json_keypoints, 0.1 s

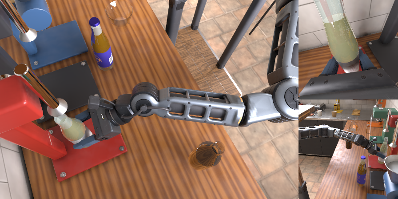R 447 -771 90, -9 -89 -45, -100 10 1, 60. Camera 668 -671 706, -35 19 -92, 42 91 3
{"arm": {"points": [457.9, -664.3, 144.5, 486.6, -774.7, 89.8, 407.0, -766.8, 90.5]}}

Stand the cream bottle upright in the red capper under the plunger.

{"arm": {"points": [457.4, -663.2, 141.7, 481.4, -773.0, 86.9, 411.5, -766.2, 87.7]}}
